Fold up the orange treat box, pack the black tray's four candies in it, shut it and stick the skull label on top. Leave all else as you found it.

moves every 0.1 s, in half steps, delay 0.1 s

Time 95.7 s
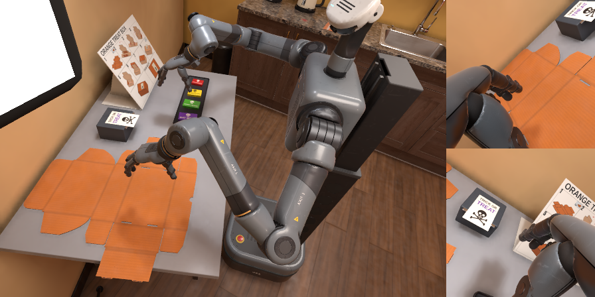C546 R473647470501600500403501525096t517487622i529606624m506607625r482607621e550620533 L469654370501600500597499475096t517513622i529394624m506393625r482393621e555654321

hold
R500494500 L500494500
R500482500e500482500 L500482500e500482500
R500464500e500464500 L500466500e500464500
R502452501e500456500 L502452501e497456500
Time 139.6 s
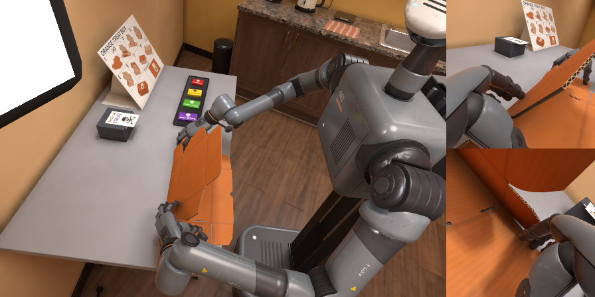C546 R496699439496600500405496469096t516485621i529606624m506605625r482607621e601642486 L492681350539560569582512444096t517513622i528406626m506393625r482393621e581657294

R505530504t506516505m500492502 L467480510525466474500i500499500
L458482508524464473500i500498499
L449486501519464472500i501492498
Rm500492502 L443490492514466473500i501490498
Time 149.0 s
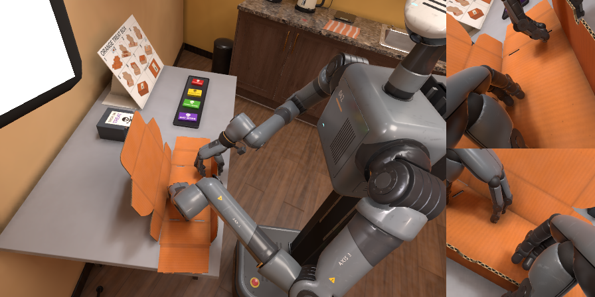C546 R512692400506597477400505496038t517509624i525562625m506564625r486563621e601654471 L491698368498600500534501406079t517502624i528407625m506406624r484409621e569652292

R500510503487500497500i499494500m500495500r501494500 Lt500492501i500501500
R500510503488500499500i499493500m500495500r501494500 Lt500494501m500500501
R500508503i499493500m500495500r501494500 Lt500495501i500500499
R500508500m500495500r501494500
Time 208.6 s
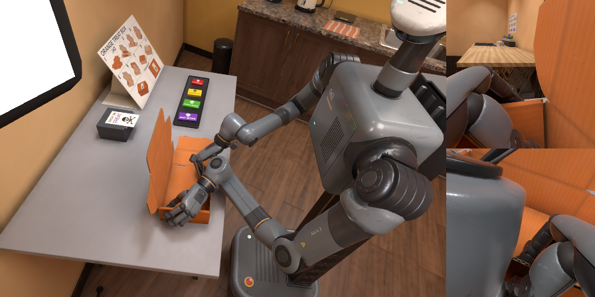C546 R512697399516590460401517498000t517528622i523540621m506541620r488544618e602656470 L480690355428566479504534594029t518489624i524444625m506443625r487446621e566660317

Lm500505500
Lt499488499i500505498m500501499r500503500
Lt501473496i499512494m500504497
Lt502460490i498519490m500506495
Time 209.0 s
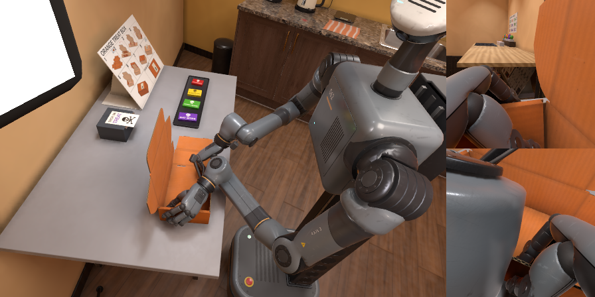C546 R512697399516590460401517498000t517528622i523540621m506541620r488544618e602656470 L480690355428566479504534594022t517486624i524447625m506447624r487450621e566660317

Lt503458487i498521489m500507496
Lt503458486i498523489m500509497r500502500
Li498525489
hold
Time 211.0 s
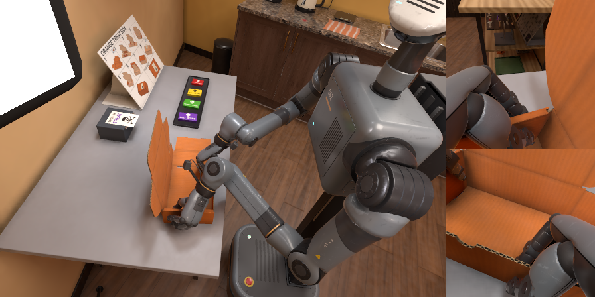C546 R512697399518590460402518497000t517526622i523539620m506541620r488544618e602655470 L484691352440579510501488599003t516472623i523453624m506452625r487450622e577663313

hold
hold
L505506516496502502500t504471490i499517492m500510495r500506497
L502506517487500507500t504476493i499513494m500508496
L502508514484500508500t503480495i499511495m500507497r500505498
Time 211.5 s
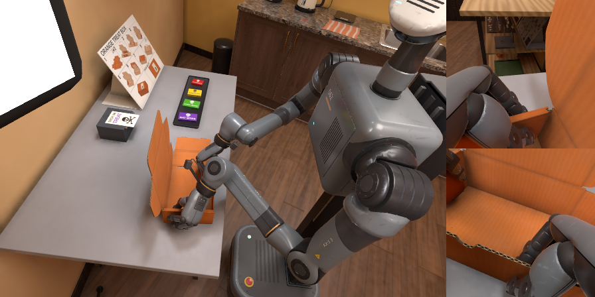C546 R512697399517590460402518497000t517526622i523539620m506541620r488544618e602655470 L484691352436577504501496600004t516472623i524452624m506452625r487451622e576663314

L499508512483500509500t503483495i499510495r500504498
L494508511483498509500t502485496i499510496m500506497
L493510509483498509500t502487496i499509496r500502499
L491510508481498511500t501488497m500505498
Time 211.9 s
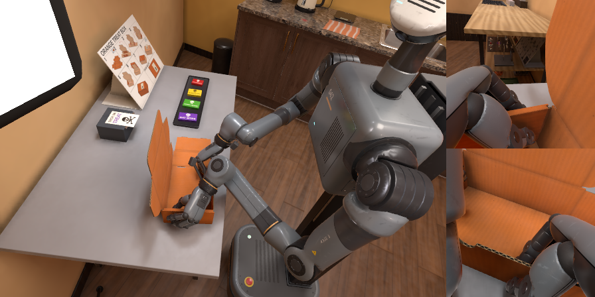C546 R512697399517590460402518498000t517527622i523539620m506541620r488544618e602655470 L484691353430571493499509600004t516472623i524451624m506452625r487452621e574663315

L489510507480498510500t501489497i499509496r500501500
L489514507478498506500m500503499e477494510
L492520507476498502500t502488497i499507497r500501499
L492524507483498502500m500503499r500501499
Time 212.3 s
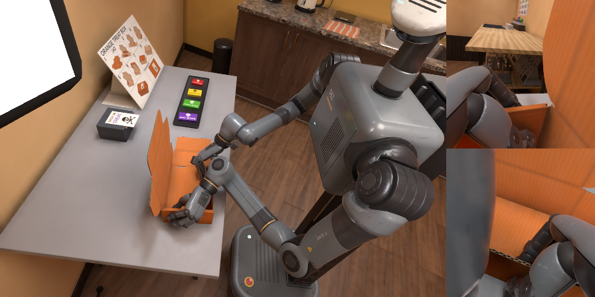C546 R512697399517590460402517498000t517527622i523539620m506541620r488544618e602655470 L483690352429568482499524597005t516475623i524452624m506454624r487453621e570662316

L491526505t501488498m500502499
L491528505
L491530505
hold
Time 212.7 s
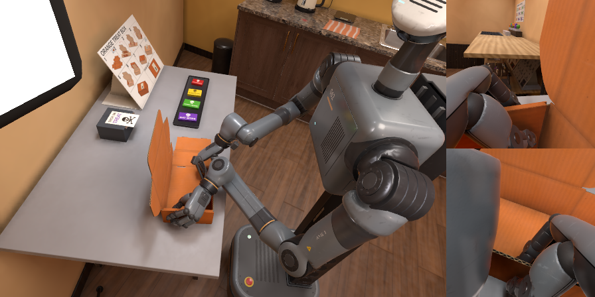C546 R512697399517590460402517498000t517527622i523539620m506541620r488544618e602655470 L483690352429568482501526597005t517474623i524452624m506454624r488454620e570662316

hold
L491528505498494506500t500494499i500504499m500501500
L491526505501494506500t500501500i500499500m500501500
L491522505505494506500m500499500r500499500
L491518505509494507500t500502500i500498501m500498500r500498500
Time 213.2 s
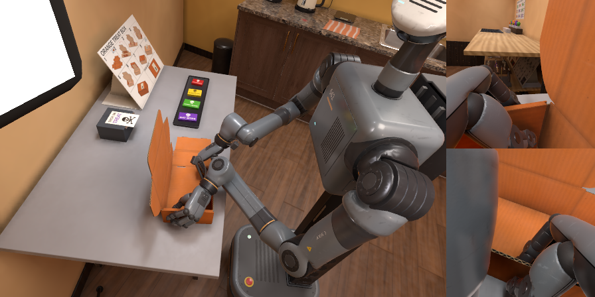C546 R512697399517590460402517498000t517527622i523539620m506541620r488544618e602655470 L483691352429569485500522598007t517476623i524451624m506453625r487454620e571662316

L494512508517494508500t500502500m500498499r500497500
L495508509526496505500t500503500i500496501m500497499r500496500
L499502512533496503500t500507500i501487500m500488499r499486501
L503494512538496499500t500511500i502477499m500479500r498476500
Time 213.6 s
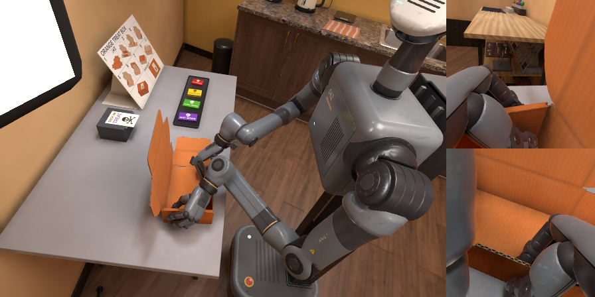C546 R512697399517590460402518498000t517527622i523539620m506541620r488544618e602655470 L484691354430571497499503600016t517479624i524446626m506446625r487446621e575663315

L507482511542498495500t500514500i503471496m500471498r497468500e529504492
L510472503544500489500t500516500i502475497m500470497r498473498
R501530498501500498500 L515458491542504482500t500517500i502481500m500480499r499485500
L517444485538508477500t500516500i501486502m500485501r499487500
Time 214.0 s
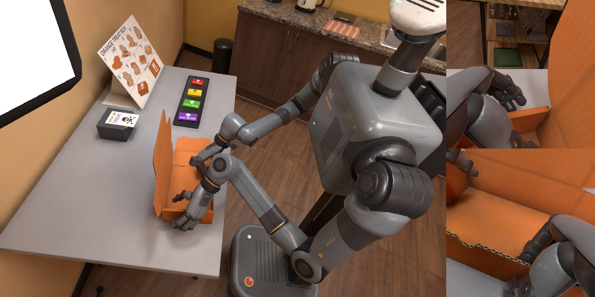C546 R512697399517590460402518498000t517527622i523539620m506541620r488544618e602655470 L487684355437574522498471596066t517497624i527415623m506413623r484414620e582664314

L520432477532512472500t500516498i501489502m500488502r499487501e509502502
L522432469529518469500i501488501m500486501r499486500e495500496
L519446462523526477500i501490499m500487500r499487500e496496476
L513462457517534485500i501492498r499491500e503496464
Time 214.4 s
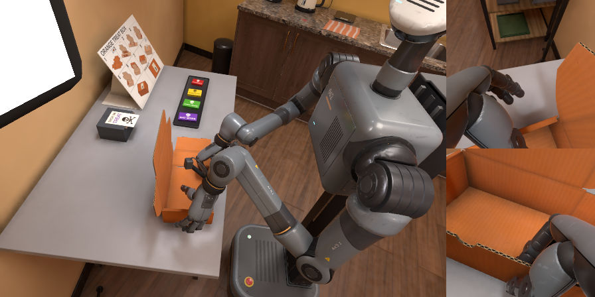C546 R512697399517590460402518497000t517527622i523539620m506541620r488544618e602655470 L493670350457578546502450587096t517512622i529398625m506397625r482398621e583664312

L507480458509540495500i500496499e514494455
L501494460503546502500i501495498e528490448
L497500462501548508500e533488444
R501530498 L497500462501548511500i500498499
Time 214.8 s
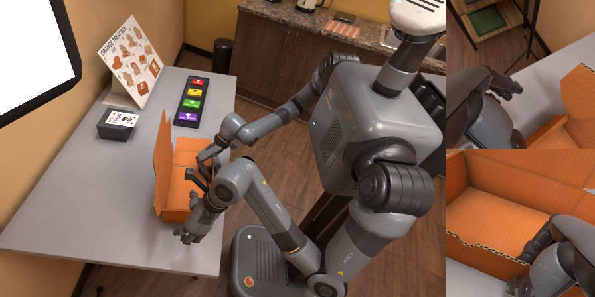C546 R512697399517590460402518497000t517527622i523539620m506541620r488544618e602655470 L496667340477575562535447577096t517513622i529395623m506393624r482393621e588662301

L498502460501548511500
L495502464501548511500
R501532498 L490502467506546515500
L484502475511540519500
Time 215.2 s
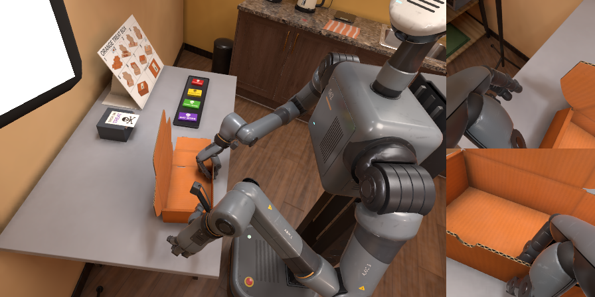C546 R512697399517590460402518497000t517527622i523539620m506541620r488544618e602655470 L496666334492571570562449560096t517513622i529394623m506393624r482393621e594659292

L476504482516534525500
R501534498 L469506484521530529500
L467506487524530531500
L463506489524528531500
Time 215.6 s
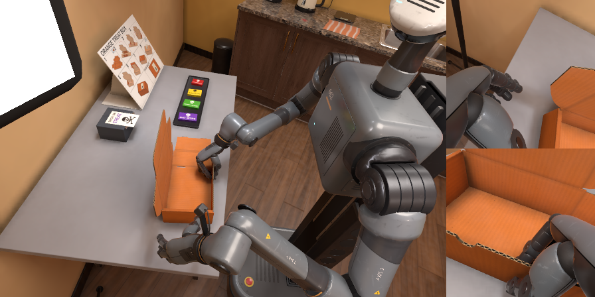C546 R512697399517590460402517497000t517527622i523539620m506541620r488544618e602655470 L491666331497559581584458534096t517513622i529394623m506393624r482393621e599658290

L463508489524528531500
L463508489527528531500
L463508489527528531500
L462506491524526531500
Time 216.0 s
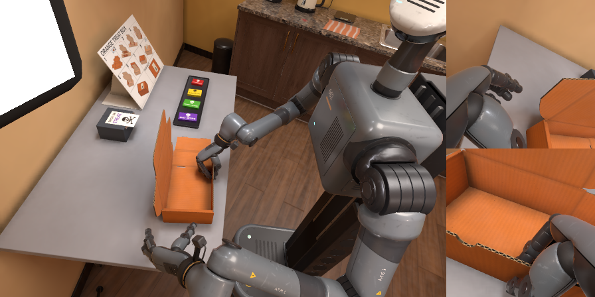C546 R512697399517590460402517497000t517527622i523539620m506541620r488543618e602655470 L485666329504541591597476507096t517513622i529394623m506393624r482393621e596658290

L463506492522526530500
L466506492522524527500
L472506494517518521500
L480504497510512513500
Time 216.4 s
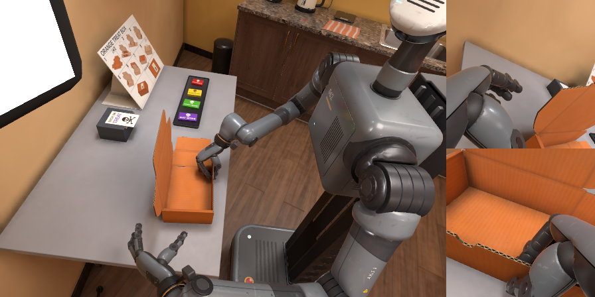C546 R512697399517590460402518497000t517526622i523539620m506541620r488543618e602655470 L479665327512528595599497488096t517513622i529394623m506393624r482393621e585658292

L488504499506506505500
hold
hold
L494504501498500499500
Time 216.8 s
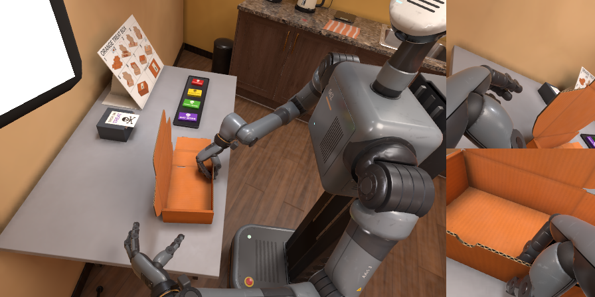C546 R512697399517590460402518497000t517526622i523539620m506541620r488543618e602655470 L478665327514525596599500485096t517513622i529394623m506393624r482393621e583658292

hold
L494504501
L499506512
L503506525498502499500
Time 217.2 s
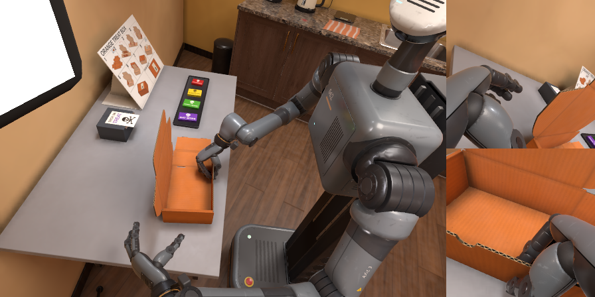C546 R512697399517590460402518497000t517526622i523539620m506541620r488543618e602655470 L479665328514526595599500485096t517513622i529394623m506393624r482393621e584658292

L502506547
L498504564
L506504568500498500500
L515504562500494500500
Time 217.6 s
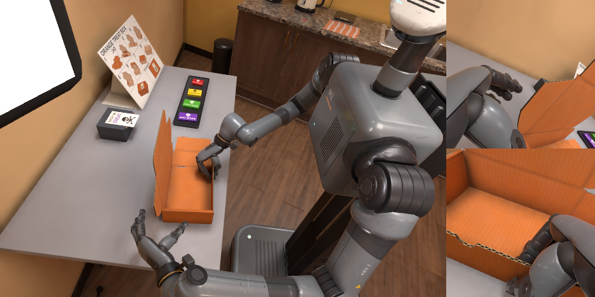C546 R512697399517590460402518497000t517526622i523539620m506541620r488543617e602655470 L481666340515527595599500485096t517513622i529394623m506393624r482393621e587660296

L534504544501488498500
L555504527501482498500
L568504517500480500500
L571504517500484500500
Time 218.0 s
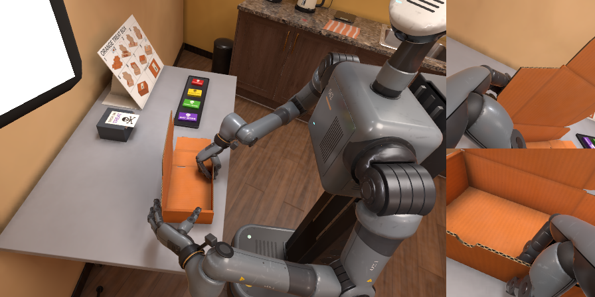C546 R512697399517590460402518497000t517526622i523539620m506541620r488543617e602655470 L492666347503527596600500497096t517513622i529394623m506393624r482393621e605662302

L560502524500490500500
L546502533501496498500e559486512
L516504551m500504501r500503501e522490494
L485504565i500505502e486504499
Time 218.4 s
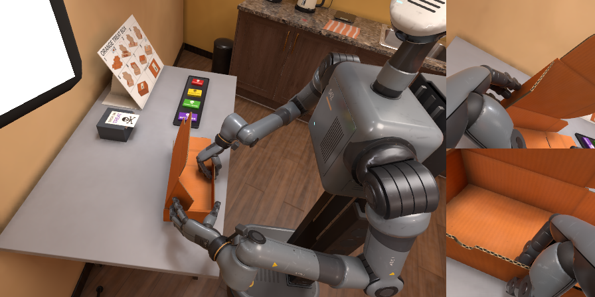C546 R512697399516590460401516498000t517526622i523539620m506541620r488543617e603655470 L503666353496527596600500504096t517513622i530389621m506390624r482393621e618659305

L464502566i499507502m500505501
L454502563i499511504m500501500e449516504
L454502543i499507502e445510483
L456504521i499505502m500499500e451506482
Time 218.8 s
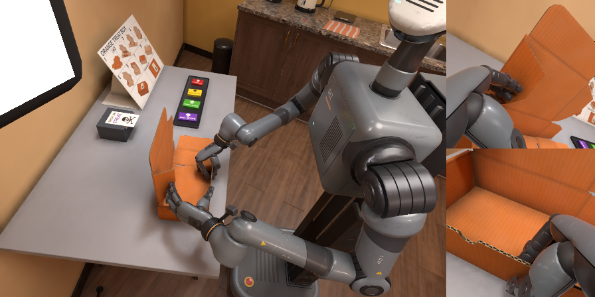C546 R511697399516590460401517498000t517527622i523540621m506541620r488543617e602656470 L495666365498526596600500502096t517513622i529397624m506394624r482394621e609662305

L457504507i500504501
L458504505i500501501r500499500
L466504504i500496499m500497500
L473502502i501494499
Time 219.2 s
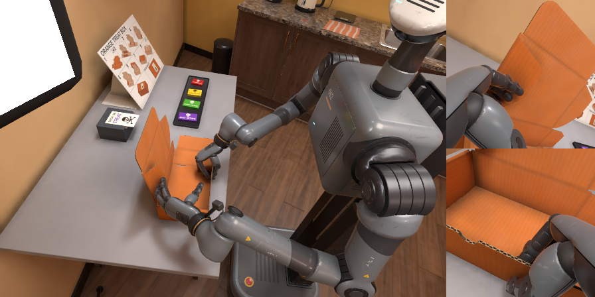C546 R511697399516590460401517498000t517527622i523540621m506541620r488543617e602655470 L488666367499526596600500501096t517512622i529398625m506395625r482395622e601663304

L483502499m500497500r500497499
Lm500496499
Lr500496498
hold
Lm500496499r500495498
Lm500496499
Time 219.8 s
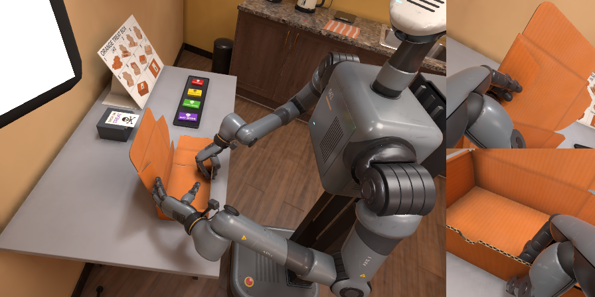C546 R511697399516590460401517498000t517527622i523540621m506541620r488543617e602655470 L486666367499527596600499501096t517512622i529394623m506394625r482395621e600663304

Lm500496498r499495498
Lm500496498r499494498
hold
Lm500496499
hold
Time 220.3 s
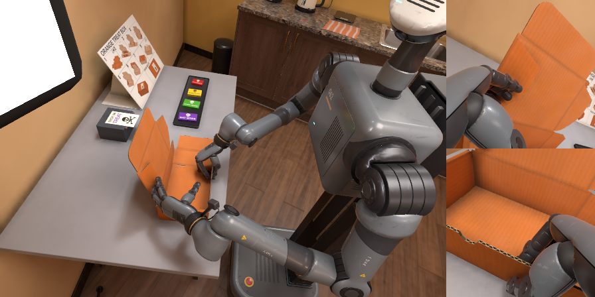C546 R511697399516590460401517498000t517527622i523540621m506541620r488543617e602655470 L487666367499526596600499501096t517513622i529394623m506392624r482394621e600663304

Lr499494498
Lm500497500
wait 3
Lr499493499
Lm500498500
Lm500499500
Lr499493497
hold
Lm500500499
hold
Lm500501500
hold
Lr499492497
hold
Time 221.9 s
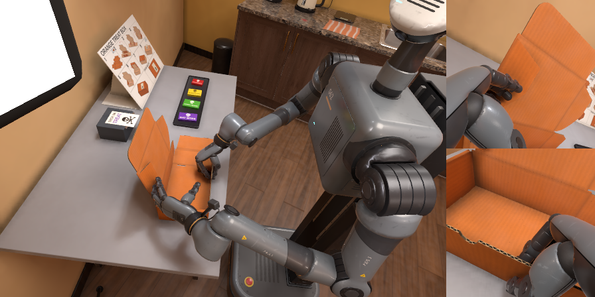C546 R511697399516590460401517498000t517527622i523540621m506541620r488543617e602655470 L487666367499527596600499502096t517513622i529394623m506392625r482394621e600663304

hold
R507532501t502518495i499494496m500499499r500501501 L501504498t500488502i499510501m500506500r500503499
R507530501t500499500i500499500m500499500r500499500 L511504496t500482502i498516501m500512500r501510500
R508528499i500501500m500501500r500501500 L528504494t500483501i499515501m500512500r501512500
R508522499t500499500i500502500m500502500r500503501 L543502490t500488500i499512500m500512500r501513500
